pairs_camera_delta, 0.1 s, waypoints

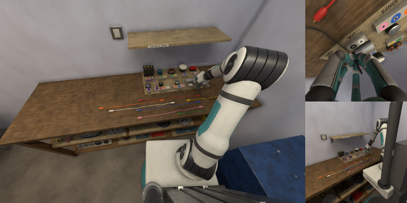R 392 -182 895, -2 1 100, -12 -99 1, 7, tips 0 -13 144, 11 -4 149, 7 9 146, -7 9 146, -11 -4 149. Base. Camera 723, 0 -58 -81

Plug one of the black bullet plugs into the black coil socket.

position x=-2 y=-10 z=+24 rotation rx=-0.3 ry=+0.1 rz=+0.0 grip=-7 thumb thumb_x=+0 thumb_y=+11 thumb_z=-6 index index_x=-24 index_y=+3 index_z=-15 middle middle_x=-4 middle_y=-9 middle_z=-5 ring ring_x=+4 ring_y=-8 ring_z=-5 little little_x=+24 little_y=+2 little_z=-15 | base forward=+0 left=+1 turn_left=+0.0
